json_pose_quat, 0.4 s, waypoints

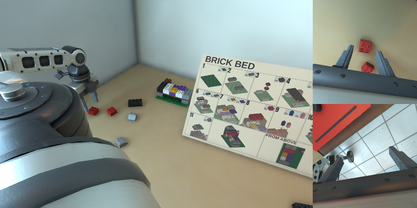R 378 -530 184, 0 0 -100, 0 -100 0, 110. L 149 629 51, 0 0 -100, 83 55 0, 54. Base. Head 54 40. Camera 89 69 469, 44 62 -65, 81 -58 0
{"right": {"position": [0.378, -0.530, 0.184], "rotation": [0.000, 1.000, 0.000, 0.000], "gripper": 0.110}, "left": {"position": [0.149, 0.629, 0.051], "rotation": [0.001, -0.474, -0.881, 0.000], "gripper": 0.054}, "base": [0.000, 0.000, 0.000], "head": [0.951, 0.705]}

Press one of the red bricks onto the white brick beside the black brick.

{"left": {"position": [0.150, 0.629, 0.020]}}
